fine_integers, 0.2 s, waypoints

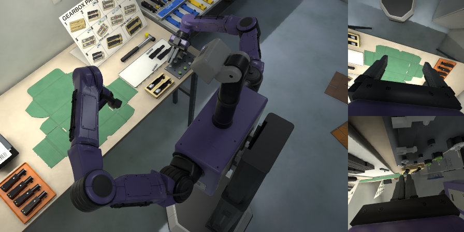R 499 -330 54, -5 86 -50, -100 -7 0, 7. L 427 190 309, 0 0 -100, 0 100 0, 94. Base. Camera -108 499 1260, 29 -41 -86, -82 -57 0
49941,-33033,5403,-16450,15375,9447,657,42735,18952,30937,-13,31415,-8,9400,0,0,0

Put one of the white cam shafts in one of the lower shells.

49886,-32966,4837,-16465,15356,9443,829,42734,18935,30938,-11,31415,-2,9400,2,3,-4
